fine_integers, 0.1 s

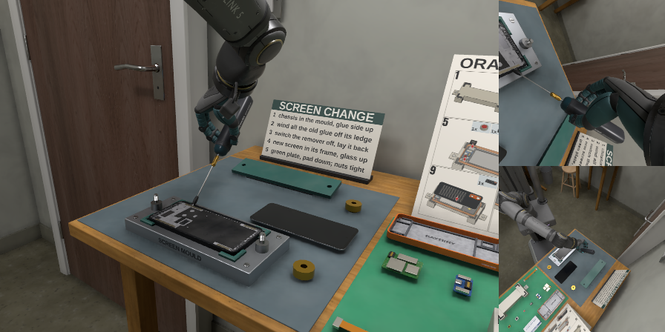R 550 250 118, 43 18 -89, -38 92 0, 21, tips 12 21 104, 20 54 105, 5 55 106. Base. Camera 255 -271 286, 52 78 -34, 83 -55 2
54963,24957,11829,-5218,26142,1330,2084,1153,2117,10406,1967,5425,10467,499,5497,10554,0,0,0

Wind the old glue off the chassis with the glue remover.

54909,25237,11873,-5205,26131,1334,594,1297,3736,9923,1790,4681,10299,536,4728,10236,15,-5,0
